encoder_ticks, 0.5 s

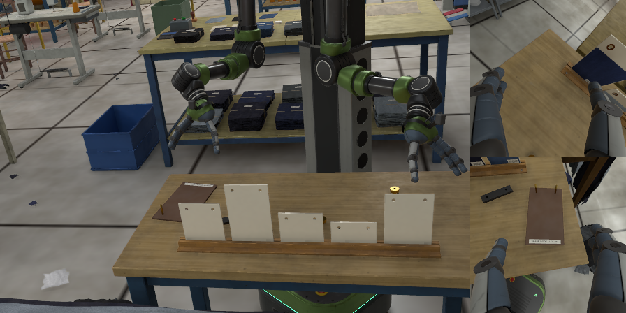R joints -14 -1 101 47 -82 53, 530 -5 991, 58 30 -76, 57 -82 10, 126, tips 0 -75 146, 12 74 147, -12 74 147. L joints 85 -13 108 60 -68 56, 241 647 994, 30 65 -70, 95 -26 17, 126, tips 0 75 145, 12 -74 147, -12 -74 147. Torso joints 779. Base. Camera 1325 1283 1670, -53 -73 -44, -77 63 -12
1893,2032,3200,2580,1116,2649,126,0,-75,146,12,74,147,-12,74,147,3012,1902,3273,2734,1274,2690,126,0,75,145,12,-74,147,-12,-74,147,779,0,0,2048

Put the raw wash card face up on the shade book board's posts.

1886,2028,3208,2576,1119,2654,126,0,-75,146,12,74,147,-12,74,147,3021,1906,3267,2739,1268,2685,126,0,75,145,12,-74,147,-12,-74,147,779,92,-74,2048
